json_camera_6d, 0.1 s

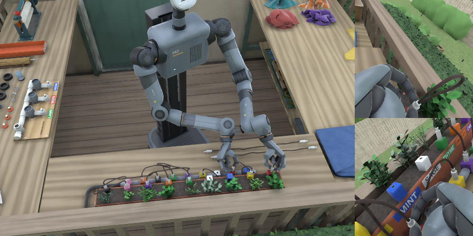R 274 251 1494, 57 82 -1, -82 56 -15, 0, tips 17 35 107, 25 58 109, 6 45 63, -14 43 56. L 434 239 1403, -29 96 -5, -96 -29 -3, 0, tips 16 -36 107, 25 -58 110, 6 -45 63, -14 -44 56. Base. Camera 1412, -3 -61 -80
{"right": {"position": [0.274, 0.251, 1.494], "rotation": [0.117, -0.093, -0.989, -0.815, 0.559, -0.149], "gripper": 0.000, "thumb": [0.017, 0.035, 0.107], "index": [0.025, 0.058, 0.109], "middle": [0.006, 0.045, 0.063], "ring": [-0.014, 0.043, 0.056]}, "left": {"position": [0.434, 0.239, 1.403], "rotation": [0.040, -0.037, -0.999, -0.956, -0.294, -0.027], "gripper": 0.000, "thumb": [0.016, -0.036, 0.107], "index": [0.025, -0.058, 0.110], "middle": [0.006, -0.045, 0.063], "ring": [-0.014, -0.044, 0.056]}, "base": [0.000, 0.000, 0.000]}

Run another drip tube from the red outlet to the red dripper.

{"right": {"position": [0.275, 0.252, 1.495], "rotation": [0.117, -0.092, -0.989, -0.815, 0.560, -0.149], "gripper": 0.000, "thumb": [0.019, 0.042, 0.104], "index": [0.024, 0.049, 0.103], "middle": [0.006, 0.045, 0.063], "ring": [-0.014, 0.043, 0.056]}, "left": {"position": [0.434, 0.239, 1.403], "rotation": [0.040, -0.036, -0.999, -0.956, -0.293, -0.028], "gripper": 0.000, "thumb": [0.019, -0.043, 0.104], "index": [0.024, -0.048, 0.104], "middle": [0.006, -0.045, 0.063], "ring": [-0.014, -0.044, 0.056]}, "base": [0.000, 0.000, 0.000]}
